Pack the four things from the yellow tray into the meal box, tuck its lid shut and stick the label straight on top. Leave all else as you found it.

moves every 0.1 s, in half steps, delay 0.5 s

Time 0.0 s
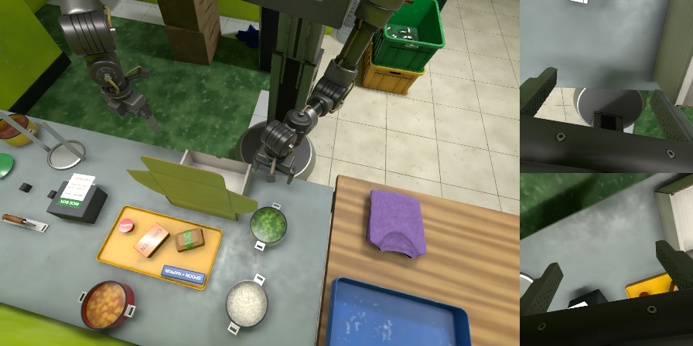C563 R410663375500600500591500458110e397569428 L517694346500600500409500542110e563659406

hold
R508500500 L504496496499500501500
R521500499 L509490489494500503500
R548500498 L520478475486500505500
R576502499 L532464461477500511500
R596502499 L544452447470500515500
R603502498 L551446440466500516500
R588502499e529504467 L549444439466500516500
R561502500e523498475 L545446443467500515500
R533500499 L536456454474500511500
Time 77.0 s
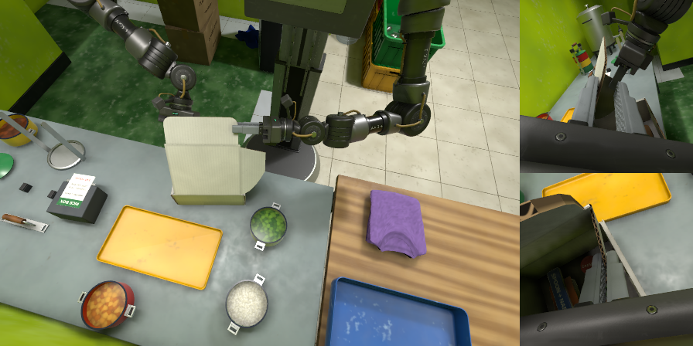C563 R440671353483569430404506528004e391598429 L485645359400500501501559581007e615650375

L500504500501502499500
R497502500503498500500
R496496507501492501500
R494490517501484501500
R491478534501474504500 L499502501
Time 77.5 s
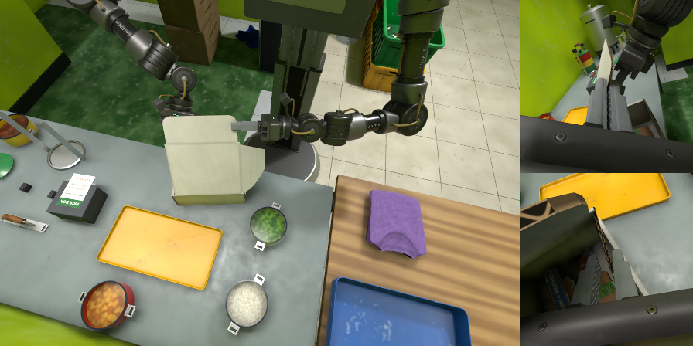C563 R440672354482570431404504529020e392598428 L484645360400499500499559581002e615651376

R485468545501464504500
R464468546504464504500 L498504504497502497500
R438476537508472503500 L498506507492502497500
R413488514516484502500 L498508510483502497500
R401502487521494499509 L498512513475502497500
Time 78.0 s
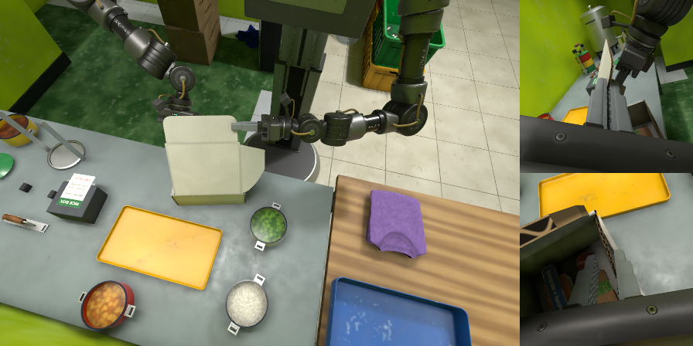C563 R439671355486571431402502522020e389596433 L484645360400499500499559581002e615651376

R425514445527500499500e504466446 L500518517462502498500
R461522410531502498516 L501526521449500499500
R494522384531502501500 L501534527435500499500
R505524381528502501508 L502542526424500498500e506500500
R511522381525502501500 L499550525411500500500
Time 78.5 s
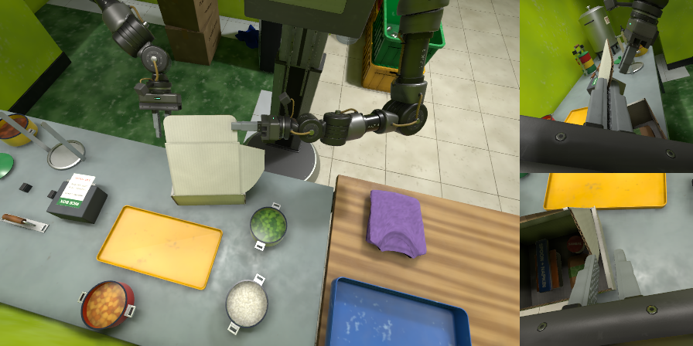C563 R426665363499575434400499500020e383585450 L484646361400499500500565576002e615651376

R514524387524502499509 L501556521402500499500
R528530393523500500500 L500560514400500499500
R544538402521500502509 L500560506400500499500
R571546429 L500556497404500501500
R594552457506500500509 L500552492409500501500
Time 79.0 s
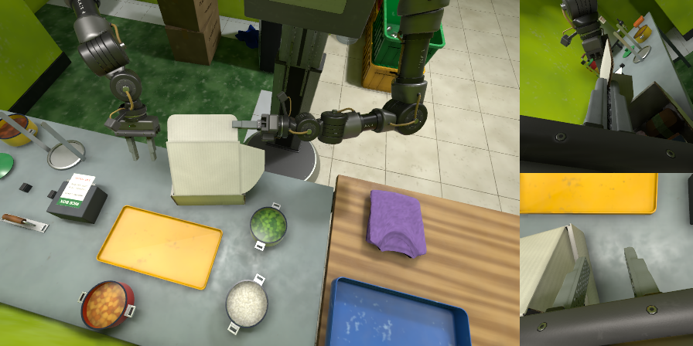C563 R419671340500589454400500500044e393583418 L484653367400499501500594535002e616652378

R606556481501500501500 L500544486421498501500
R611556491499500501509 L499534487432498501500
R610556497 L499522487449498502500
R605556499 L500514489466500502500
R592550509e550534480 L500506497491500503500
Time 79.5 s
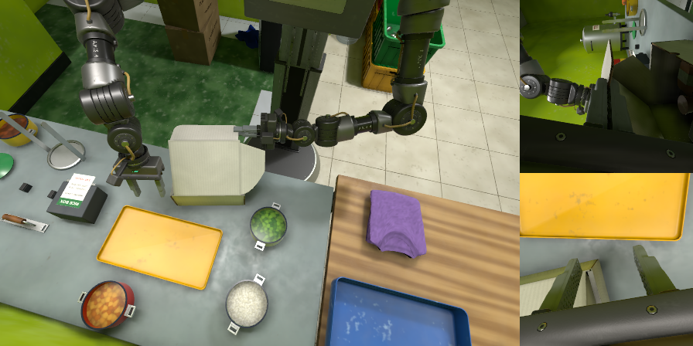C563 R430679318500595469400500501068e416588392 L484667370400500502499589455002e615651377

R570542521e531524489 L501496504514500503500
R540526531 L500488511538500502500
R516514531 L500482517554500501500
R502502520 L501476518559500501500
R501502510501500499500 L500476514559498501500
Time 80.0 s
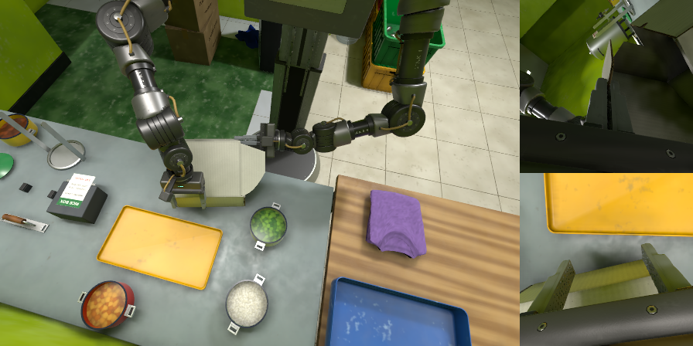C563 R456693316500595469400500501080e431599385 L484674368400501501500560420002e613650375

L500480508549498502500
L500486506535498502518
L499492501518498502500
L500496500
hold
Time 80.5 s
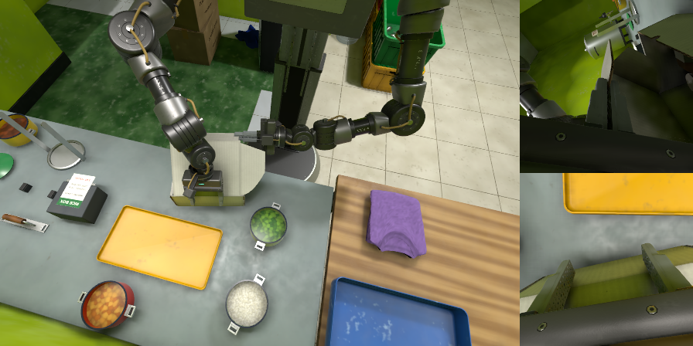C563 R463697321499595468400499500080e430600385 L484670371400501502500584447002e615652378

hold
hold
L501500501
L511500500
L528498501e528490495
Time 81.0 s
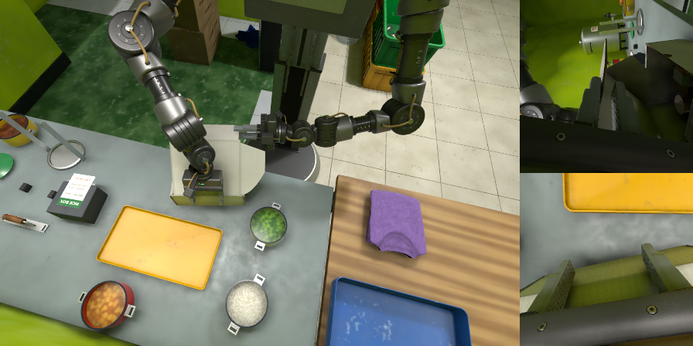C563 R463697321500595469400500500080e430600385 L484668372400500501500594466020e615653379

L555492500503500500500
L571480501506500500487
L555450508517500500500
L525424515525500501480
L501426516524500499500
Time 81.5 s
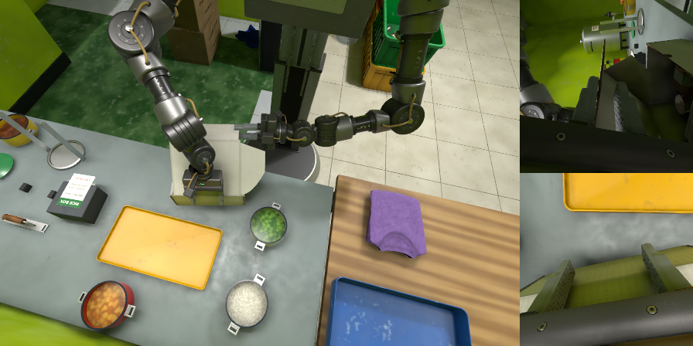C563 R463697322500595469400500500080e430600385 L486668372400500501500594466020e617653380

L497450511516500499500
L498476504
L501492501
L500498500501500501500
hold
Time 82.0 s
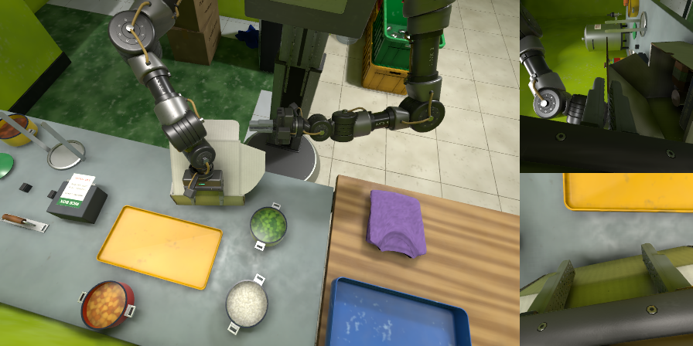C563 R464697322500595469400500500080e431600385 L497657374400500501500597478000e629649379

hold
R497498489500496500500 L503500497496500496500
R493494476503492500500 L509498495490500487500
R482482464507484502500 L517494489482500476500
R468470461510478502500 L523492486477500464500
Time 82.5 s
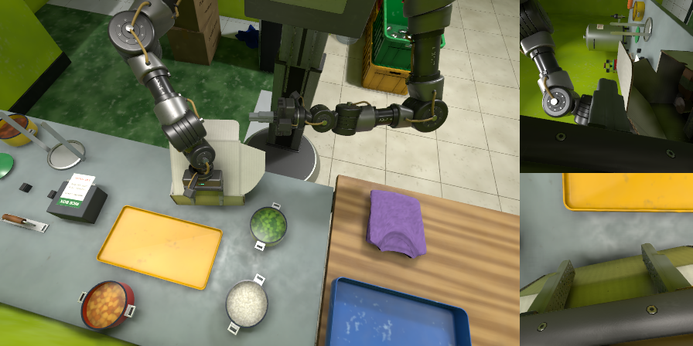C563 R463697322500595469400500501080e431600385 L496652375400500501500599483000e629648378

R453452462510474502500 L529488481471500456500
R438442470513472502500 L533486479467500451500
R427434479511470503500 L530488477467500451500
R420434486507472502492 L527490474467498451500e464406404
R407432492496478501500 L525490468466498450500e439386395
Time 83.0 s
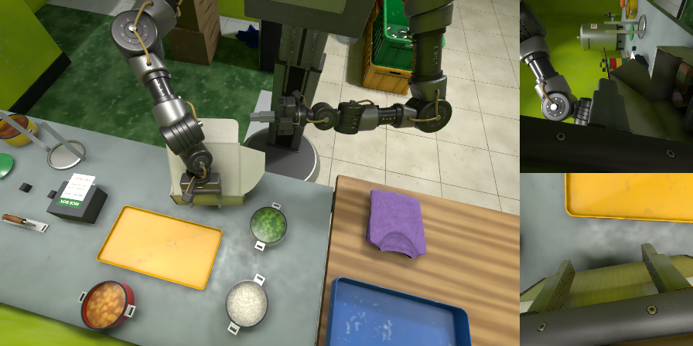C563 R461695317501596473400499493080e435597382 L498652373401511500511596475000e631643373

R401434501484484501486 L522492465466500447512
R397434508479486501500 L515496464466500447500
R398436515477488500493 L508498462466498447523
R403432529477488500500 L507500458466498447500
R418436548477488500495 L505500453467498448511e331334474
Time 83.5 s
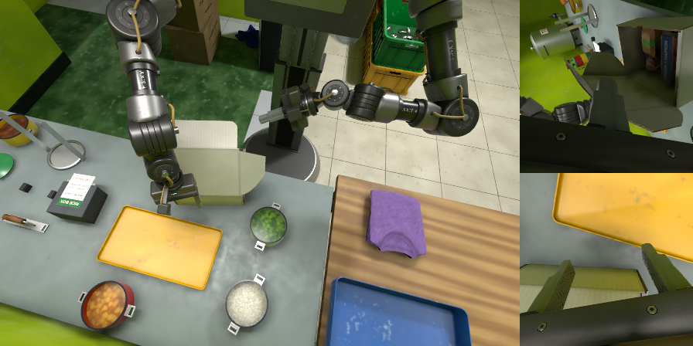C563 R445681311505598481405499470078e433586381 L506649368413548491546575452000e626623352

R439440572477486500500 L504502452467498448500e333334499
R460446594477486500496 L502502451466498447509e334342526
R477452606477488500500 L500502453467496448500e348368546
R486458610477488500497 L499500459471496456503e369394557
R491462603480488500500 L501500469479496467500e403428552
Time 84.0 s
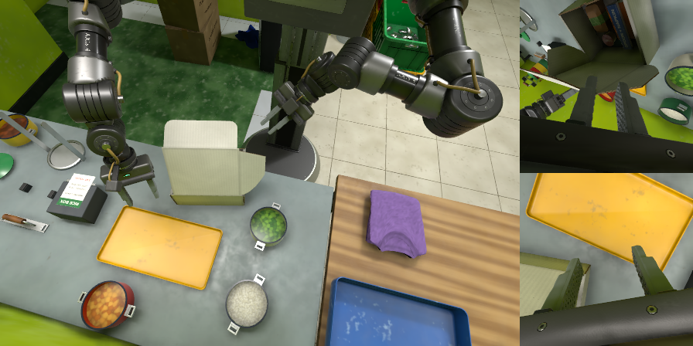C563 R421665314508593465409493460054e407575399 L509648358439575472570533436030e593586335

R494466595483490500500 L505498479486498477500e437456538
R497474569489492500500 L504500490e466484522
R501482544493494498500
R501492518 L501502499500500500500
hold
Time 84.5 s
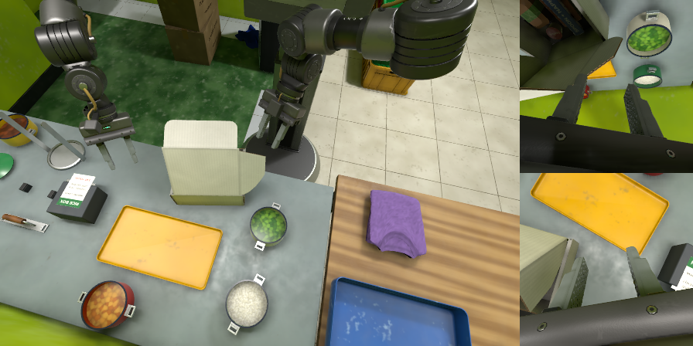C563 R412653338512585449413484453047e386572432 L509648347471582450575487435045e561557344

R500502500500500500500
hold
hold
hold
L501500501
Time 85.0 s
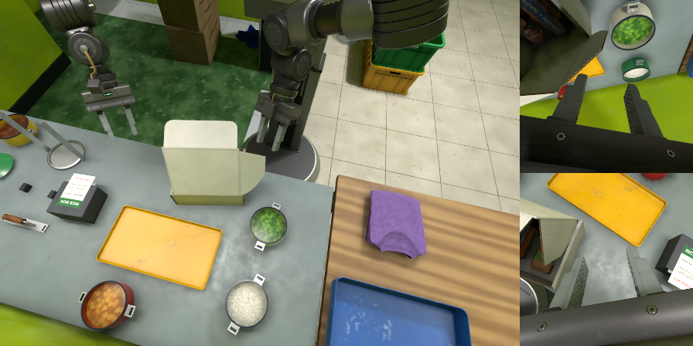C563 R411648351515581443416480450047e383572447 L510648345478581446574478436045e557555346

L503500503
hold
hold
hold
B496500501
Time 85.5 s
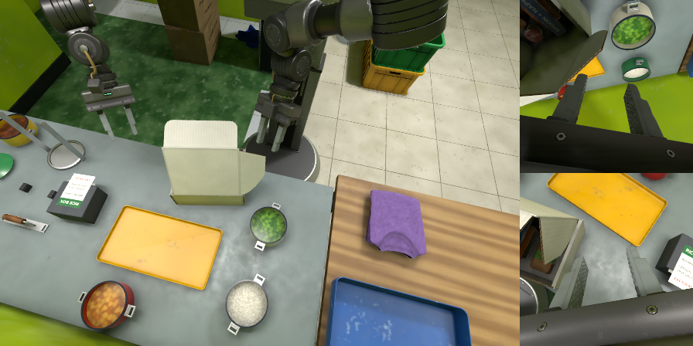C563 R411648351515581443416480450047e383572447 L509648345478581446574478436045e557555346

B485500505
B469500511
B460499515
B460499515
B473500509
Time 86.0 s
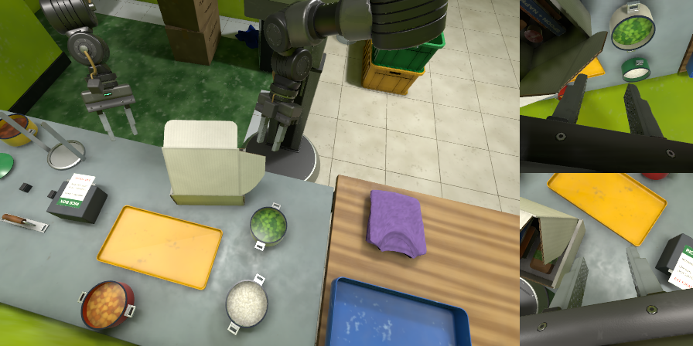C563 R411648351515581443416480450047e383572447 L510648345478581446574478436045e557555346

hold
hold
hold
hold
hold
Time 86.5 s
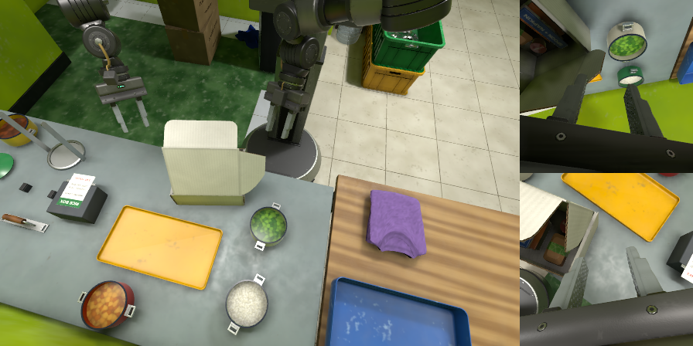C563 R420647362517580443418480447047e388572457 L519647360479581445576478439045e566554363

hold
L504496507
hold
hold
hold
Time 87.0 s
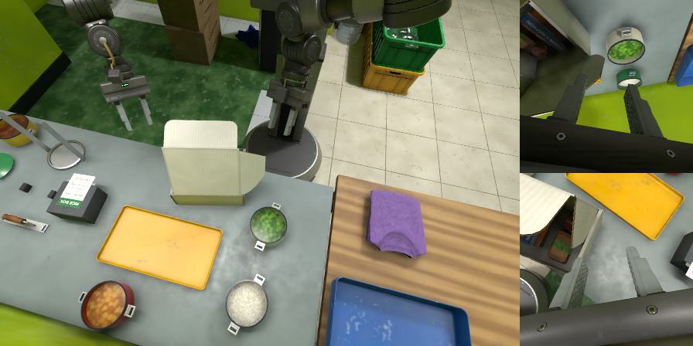C563 R419649360518581444418481446047e388572456 L518648359480582446576478439045e566555363

hold
R510500504499506499497 L501498501499506499500e503496500
R517510503497514494500 L494502494497514494497e503492500
R530526502495526489500 L488508481495526489500e510498496
R540540501490536484494 L479514473493536484500e520506489
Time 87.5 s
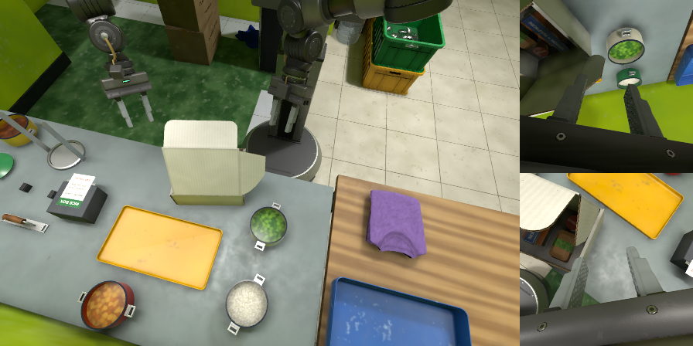C563 R420648362518581444418481446047e388572457 L518648360480581446576478439045e566555364

R548548501488546481500 L475516468493546481496
R551548501486548480495 L475516468491552479495
R547550494489540483500 L477516470491554479500
R537554481493530487496 L477520470491552479496
R521554464496516493500 L474528467493542481500
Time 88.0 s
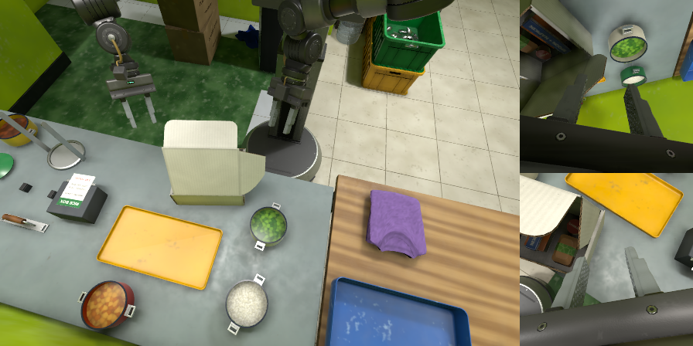C563 R424651362514579440411484457038e388575457 L517649358478581446567473431042e567554363

R508552456 L472540463496530487495
R501542460 L474550464499516493500
R501530472 L478552466
R502514484 L482546476e487536501
R502506496500500500471 L489534483499500501472
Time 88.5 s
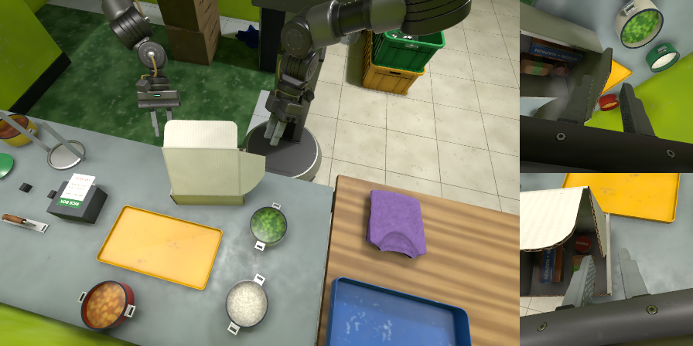C563 R434662361504572431401494488029e390584451 L512653351471582451532460414033e573557360

L495516491
L499508499
hold
hold
hold
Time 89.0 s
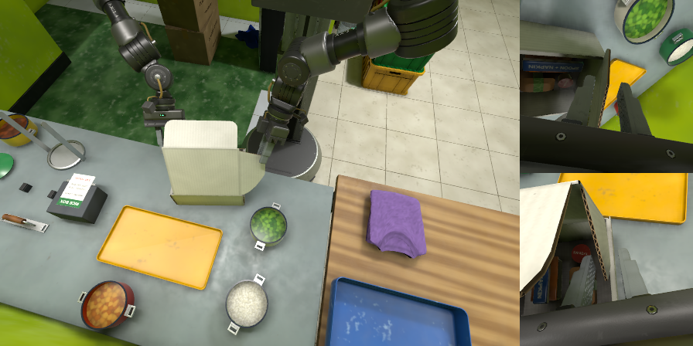C563 R435672353503572430401495490029e394590443 L506664343470583453517457412028e573567359

hold
hold
R501496499503502500500 L502500496503498503500
R503494497504504499500 L499498493506494506500
R506490494509510497500 L497498486510488507500
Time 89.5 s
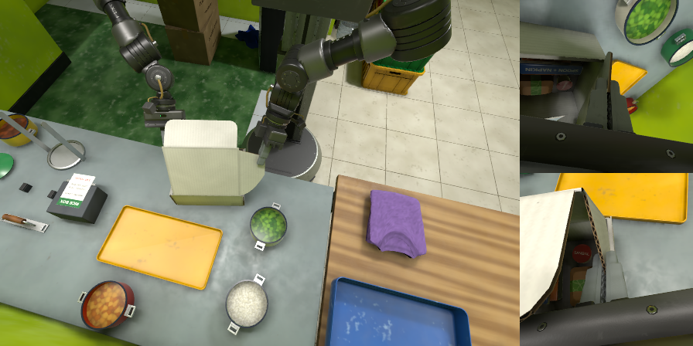C563 R435672353503572430400495491002e394590442 L505666342470583453517456412002e572568359

R507488490513516496500 L495498480513484510500
R512484489516522493500 L493496476517480512500
R510484487516526493500e522472445 L492496474517478512500
R509486489514528495500e525476445 L488496476517474512500
R507486490514526495500e527480450 L486496477517468512500
R506488492511526495500e525484457 L483498480515464513500
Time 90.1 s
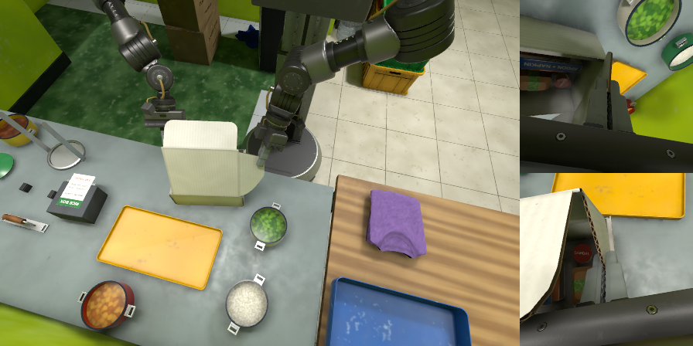C563 R436670352500576435400498498002e395588438 L504666340469584456525463411002e574569358

R506490492507526496500 L482498484511462512500
R506492494504522496500 L480500491508460511500
R503494497503518497500 L480500497505458511500
R503496500501514499500 L480500500505456511500
R500496500500510500500 L480500502504456510500
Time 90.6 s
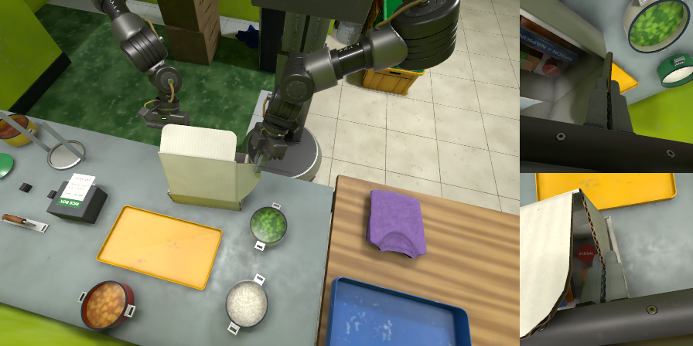C563 R437667349491584446402501518002e400583427 L502665335469587462545478413002e576571357

L480502505504456510500
R500498500 L481502510504456510500
L483502511501456510500
L483500511501458510500
R500498503497502500500 L481500510501458510500
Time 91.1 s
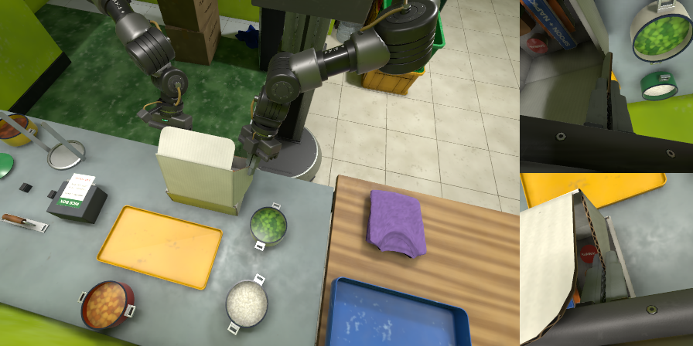C563 R439666348485586452406502534002e406581420 L496665333475587457575490435002e568577360

L481502510500458508500
R500500503497504500500 L484502510500462508500
R500500503497506500500 L487502507498468507500
R500500503 L491502505498476507500
R500500503497504500500 L496502504498484504500
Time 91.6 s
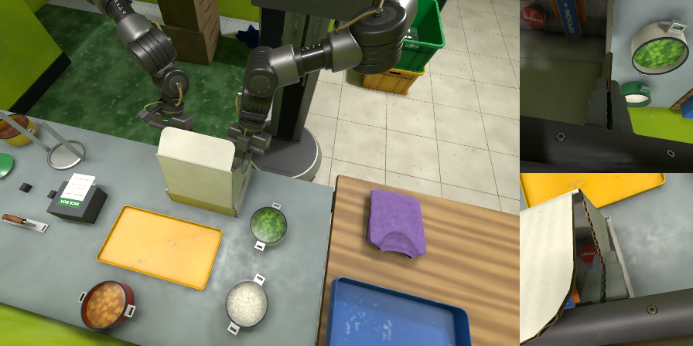C563 R439666348485586452406502534002e406581419 L492666335483586452592497462002e560581365

R500500503497502500500
L501500501499496501500
hold
hold
R501504504493504501500 L504504502494498503500
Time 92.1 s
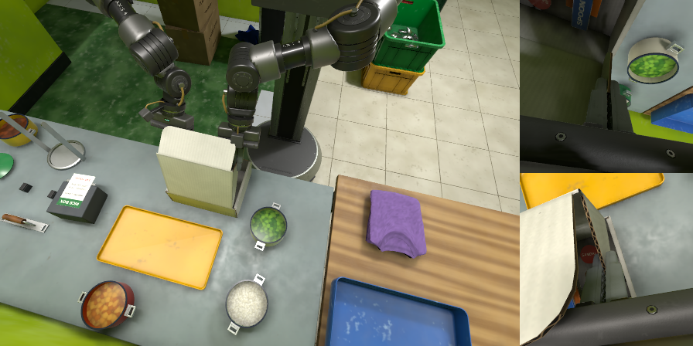C563 R439666349484585450407503536002e406582419 L488666337491585448599503488002e550585372

R504508510487506501500 L504510507487496504500
R507516519479506504500 L507518516480496505500
R507520524473504507500 L508522520473498507500
R505526526469500508500 L509526524470500506500
R504528524469498508500 L509528521470502506500
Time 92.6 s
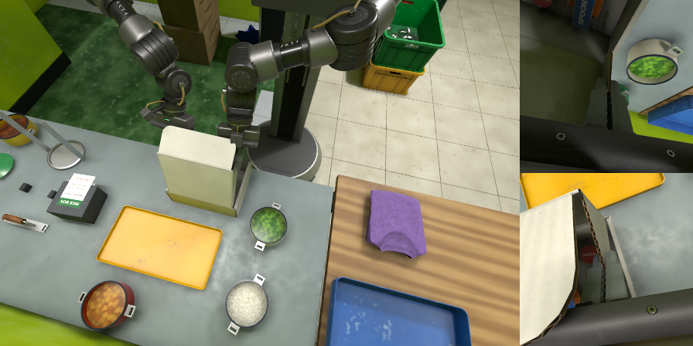C563 R439667349483584449407503536002e406582420 L488667337491584447599504489002e550585372

R502526523474496508500 L510526519473504504500
R501524521477496508500 L510524516474504502500
R498524518479496507500e497536523 L508522514477504502500e498544516
R497524517480496508500e508546511 L508522511477504502500e504552516
R497526517480494508500e517558503 L508524511476506501500e508554514
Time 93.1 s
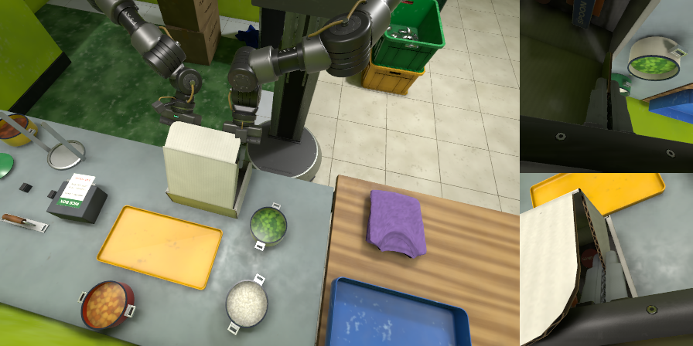C563 R441672353479571432407506536002e402592428 L489672342487571431599506488002e549592374

R497526517480494511500e524568502 L508524509474506502500e508552517
R495528515479494512500e528578509 L508526509473506501500e508552517
R495526515480496511500e527574516 L508522509476504501500e510544516
R495520513486498508500e521558519 L508518506482504501500e507532513
R497512508491500505518e511534514 L506510503489502503500e506518506
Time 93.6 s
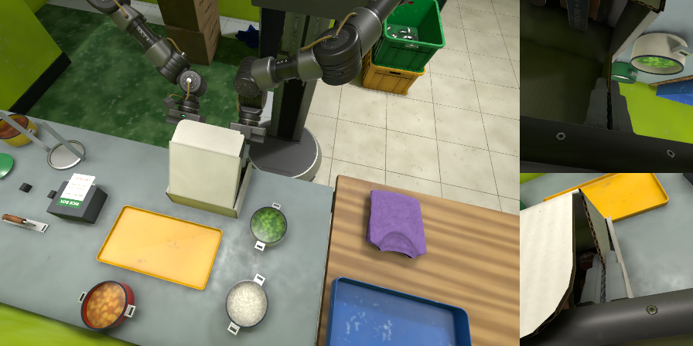C563 R441677357478557421405505531002e401599433 L491677345483557420598505483002e549600377

hold
hold
hold
R504498507500500500500
R507492516e495508515
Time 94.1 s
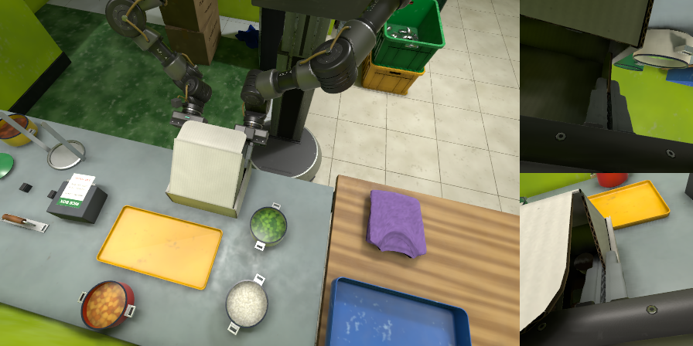C563 R440683360477541412403501525006e407616435 L492683347478541412597501476002e551611381

R509486533501498501500e491516534
R507478548501498504500e486522552
R486480555507498502500e467502573
R448488550518498496500e439448581
R414496535527498493500
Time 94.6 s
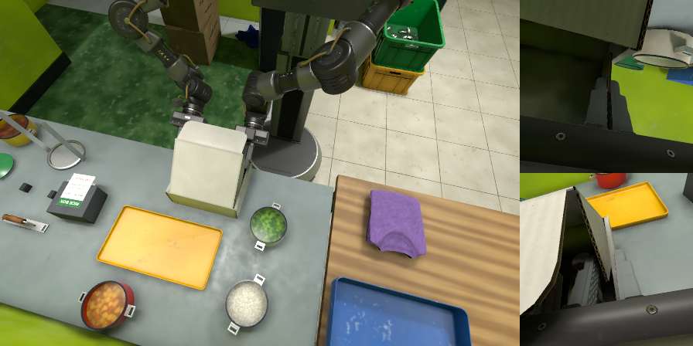C563 R440683361477541412403501526020e407617437 L492683347478541412597501477002e551611381

R402500519531500492500
R410502498533500491508
R436500470536500491500e473400490
R457496450537500489500
R472494430538502491513
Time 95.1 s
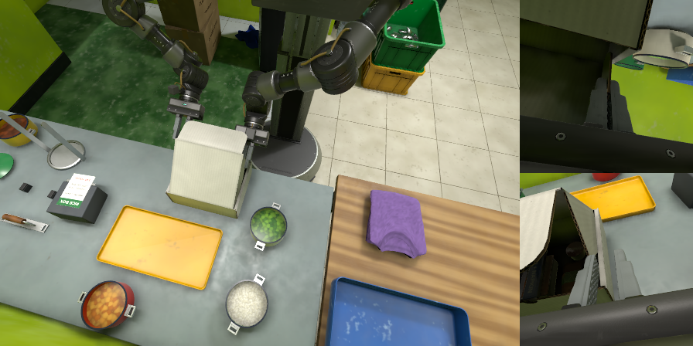C563 R435679371478548415403499524020e401616449 L492683347478541412597501477002e551611381

R476492415538502491500
R479490401538502491507
R480488395538500491500e558464372
R485490398541500491508
R492492402541500491500
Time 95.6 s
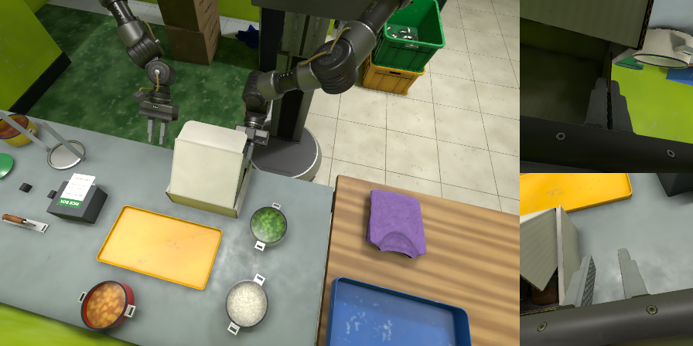C563 R418679366483570431403500523034e391592452 L492683347478541411597501477002e551611381

R512500408536502491508 L500498500497500500500
R540512415523502495500
R567528425510500499508
R585538441504500502500 L501498501
R596544452501500501507
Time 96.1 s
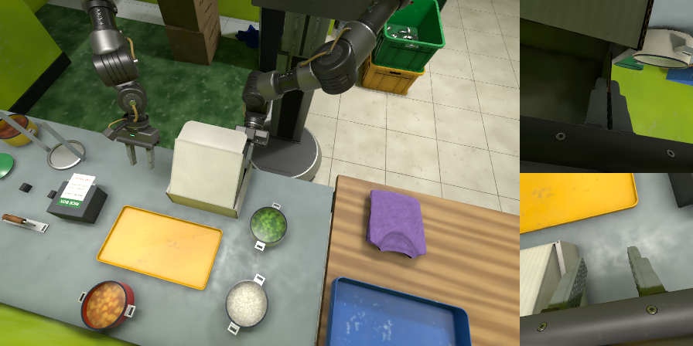C563 R413677339490591460403500524049e406582419 L492683347478541412597502477002e551611381

R600546460
R600546460499500501508
R598546461
R593544469
R580544485
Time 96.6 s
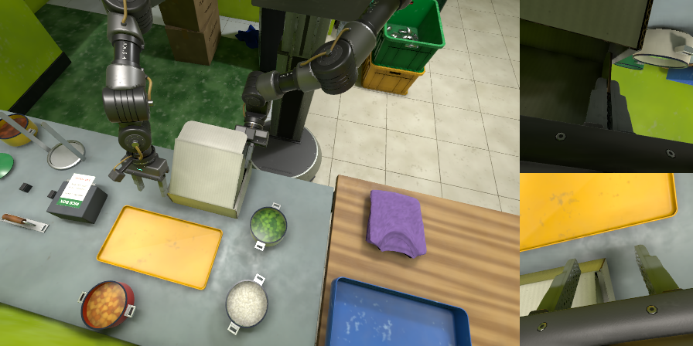C563 R429683322492595471403500525072e432589398 L492683347478541411597501477002e551611381

R561538503
R534524518
R517510520 L499498501499500501518
hold
R503500506
